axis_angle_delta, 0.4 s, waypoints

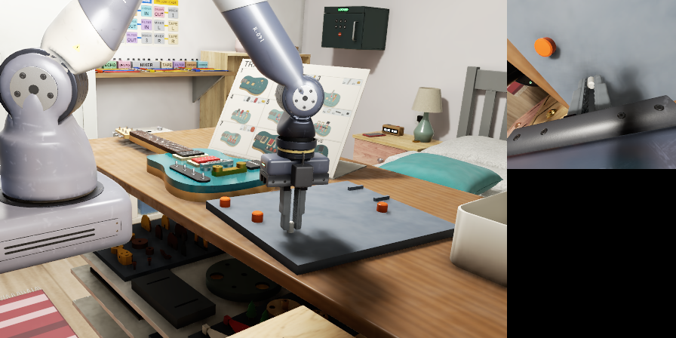R 402 -223 38, 0 -1 -100, 93 -38 0, 11. Base. Camera -177 -809 354, 62 74 -26, 78 -63 4

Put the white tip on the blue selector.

position: 0.0 2.3 4.6; gripper: 0.8
base: 0.0 0.0 0.0
